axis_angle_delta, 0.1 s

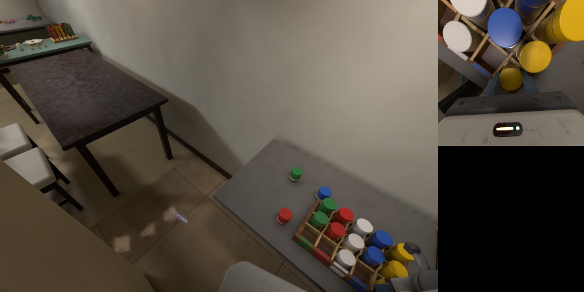R 304 -241 66, 13 7 -99, 45 -89 0, 47. Base. Camera -3 184 773, 64 30 -71, 42 -91 0

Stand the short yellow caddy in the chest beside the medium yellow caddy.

position: 0.0 0.0 -0.3; rotation: -0.58 -0.65 -0.50 0.1; gripper: 6.4
base: 0.0 0.0 0.0
